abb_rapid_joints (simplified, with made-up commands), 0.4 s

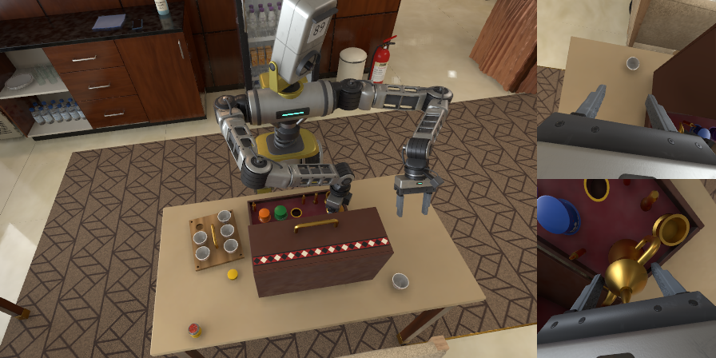R joints 89 -8 -106 86 -90 74 -137, 339 118 125, 0 0 -100, -78 62 0, 83. L joints 87 75 -83 117 -107 71 40, 473 314 259, 48 -4 -87, -9 -100 0, 70. Torso joints 449. Base. Camera 950 -186 1105, -64 6 -77, 16 99 -5
T_ROB_R: MoveAbsJ [88.9,-8.4,-105.8,86.1,-90.1,74.5,-137.0], v10, fine, tool0;
T_ROB_R: g_MoveTo 83.4;
T_ROB_L: MoveAbsJ [87.2,74.5,-83.1,117.4,-107.1,71.3,40.3], v10, fine, tool0;
T_ROB_L: g_MoveTo 69.7;
Set_torso [448.8];
Set_base [0.0,0.0,0.0];

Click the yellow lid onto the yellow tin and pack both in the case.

T_ROB_R: MoveAbsJ [95.2,-5.9,-99.6,89.7,-84.3,80.4,-135.5], v200, fine, tool0;
Set_base [0.1,0.0,0.0];
